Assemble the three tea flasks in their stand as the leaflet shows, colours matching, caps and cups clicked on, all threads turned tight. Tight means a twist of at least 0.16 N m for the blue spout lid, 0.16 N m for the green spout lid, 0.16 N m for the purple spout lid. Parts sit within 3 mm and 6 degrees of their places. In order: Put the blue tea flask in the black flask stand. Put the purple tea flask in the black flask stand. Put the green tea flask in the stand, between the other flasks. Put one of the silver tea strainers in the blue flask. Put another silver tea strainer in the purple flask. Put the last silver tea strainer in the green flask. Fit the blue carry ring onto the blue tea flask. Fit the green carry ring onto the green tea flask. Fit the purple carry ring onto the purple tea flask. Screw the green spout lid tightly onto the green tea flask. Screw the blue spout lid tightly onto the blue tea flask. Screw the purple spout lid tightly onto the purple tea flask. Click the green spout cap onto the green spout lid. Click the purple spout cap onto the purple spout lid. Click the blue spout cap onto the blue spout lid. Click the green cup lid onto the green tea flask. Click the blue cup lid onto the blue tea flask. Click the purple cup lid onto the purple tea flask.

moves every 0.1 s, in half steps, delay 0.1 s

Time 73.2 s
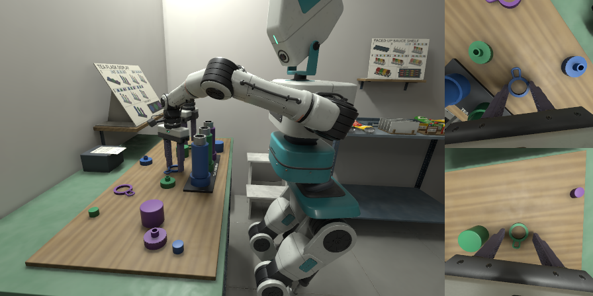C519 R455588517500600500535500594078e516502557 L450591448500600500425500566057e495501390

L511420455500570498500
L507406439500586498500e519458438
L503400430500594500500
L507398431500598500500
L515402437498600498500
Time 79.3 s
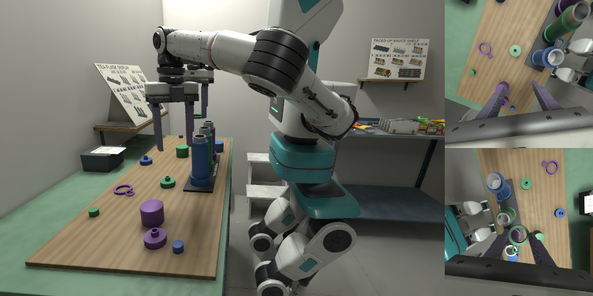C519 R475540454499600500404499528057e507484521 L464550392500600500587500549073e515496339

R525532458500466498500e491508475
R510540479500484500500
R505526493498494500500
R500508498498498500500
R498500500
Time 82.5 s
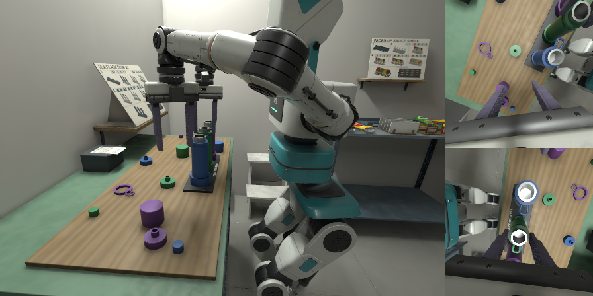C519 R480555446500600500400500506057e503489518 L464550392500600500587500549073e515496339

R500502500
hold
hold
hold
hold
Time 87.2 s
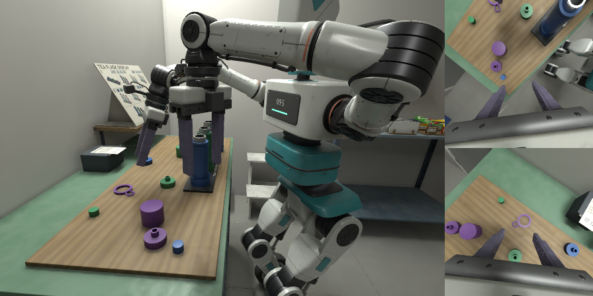C519 R428569408465593488468500595078e483495486 L486550359500600500569500573073e551496324

R427576495498554517500
R452564498499536513500
R473548498500518508500
R487526499501508506500
hold
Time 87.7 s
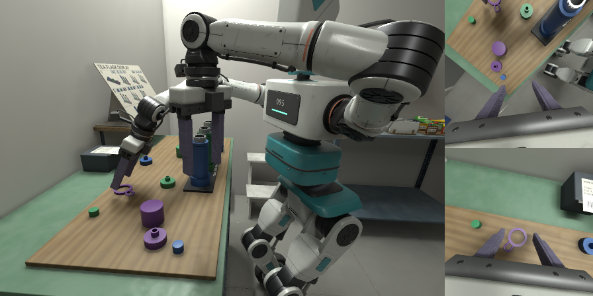C519 R413586407454589502504500600078e484510469 L486550359500600500569500573073e551496324

hold
hold
R500516500
R500530500
R500528500
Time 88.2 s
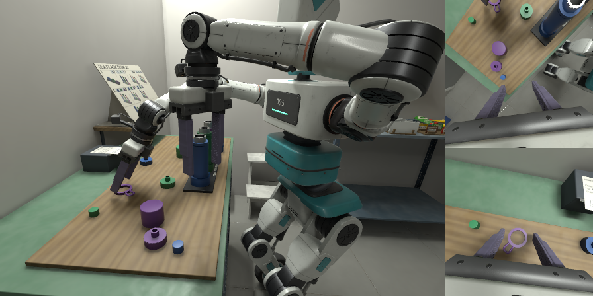C519 R413589407453588502504499600078e484511468 L486550359500600500569500573073e551496324

R500516498
hold
R500502500
R500500502500500500470
hold
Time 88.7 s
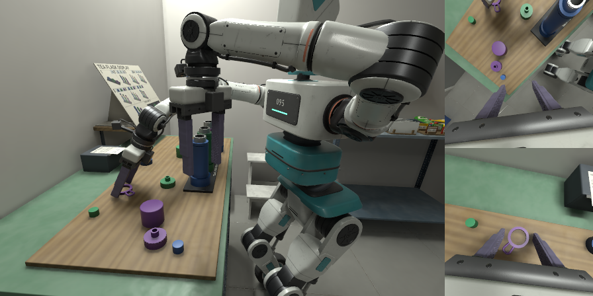C519 R413592407453588502504500600078e484513467 L486550359500600500569500573073e551496324

hold
hold
hold
hold
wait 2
R510484508500490500500
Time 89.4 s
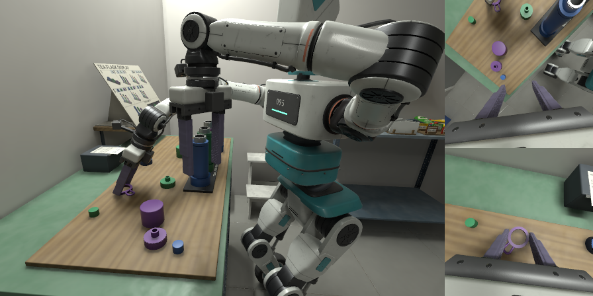C519 R413592407453588502504500600057e484513467 L486550359500600500569500573073e551496324

R521464520498478500500 L498502502500498500497
R536446535498464498500 L490508519500490500500
R551438546500452498500 L480518537500480500500
R563430556502442498500 L466532559500468500500
R573428562502434498500 L455542575500458500500
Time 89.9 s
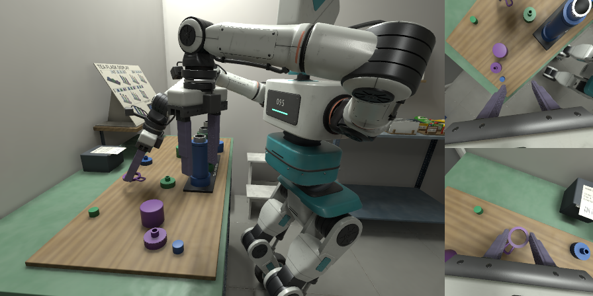C519 R421582414453588489478500598057e481499487 L483552363500600501563500578070e548496326

R576428565500432498500 L446548588500450500500
R576430567502430498500 L443552594500446500500
R579430569502430498500 L441552597498446500500e432504581
R581432570502430498500 L441552597498446502500e437508586
R583434572502428498500 L441552597500444502500e442518589
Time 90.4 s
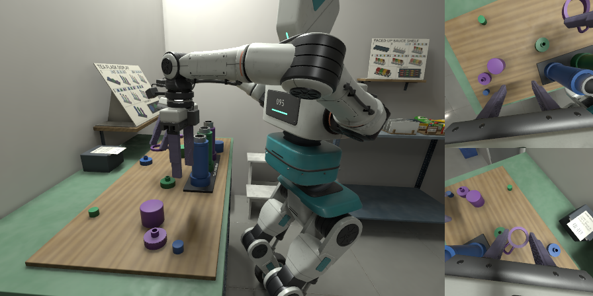C519 R441562432468588464424499565057e488493527 L468566387501600500520500598070e529497344

R584438574502426498500 L441552595500446502500
R585440578502424498500 L446548588500450502500
R587446581502422498500 L452544580500454502500
R590452583502422498500 L462532560501466504500
R589462581502424498500 L474522539501478504500
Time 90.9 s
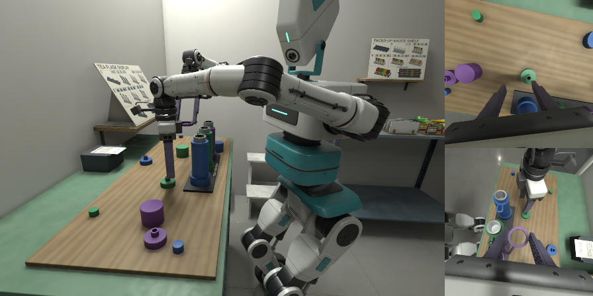C519 R464545454498588452400498501057e499501551 L454579412501600500471501596070e514505370

R577484571502432498500e520516524 L485510518500488502500
R562506560502446498500e516514519
R540524540502464498500
R521536522502480498500
R508526508
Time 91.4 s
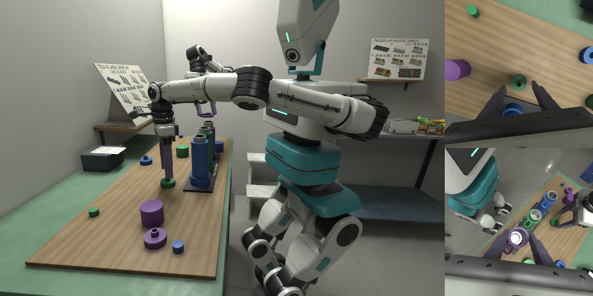C519 R482542471523588459414498449057e505507559 L450582417500600500461500592070e512508376

hold
hold
hold
R498502500502498500500
R498504498502496500500
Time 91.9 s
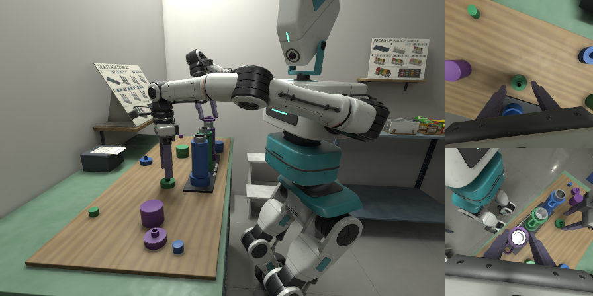C519 R483546472525588461416500446057e505509560 L450582417500600500461500592070e512507376

R500504498500496500500
R500504500
R500508500
R500512500
R500510500
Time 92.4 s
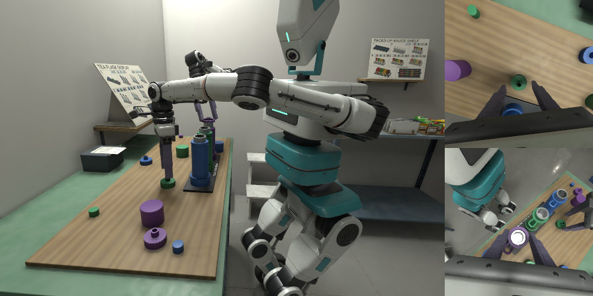C519 R483548472526588461417500444057e504509559 L450582417500600500461500592070e512507376

hold
hold
hold
R500510500 L500520502
R500520500 L500538502
R500520500 L500544500
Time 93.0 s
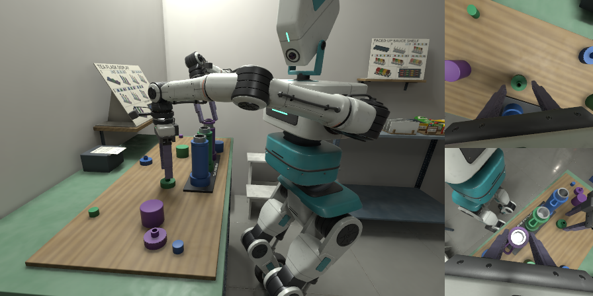C519 R483550472526588461417500444057e504510560 L450585417500600500461500592070e512509376

R500516500 L500542500
R500512500 L502532500
R500508500 L500520500
L500508500
hold
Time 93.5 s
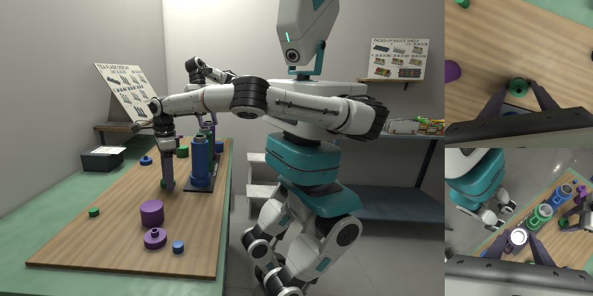C519 R483554472526588461417500444057e505511560 L450593417500600500461500592070e511513376

L500500500
R500500500500498500517 L500500498500500500471
hold
R500500500500500500500 L500500500
hold
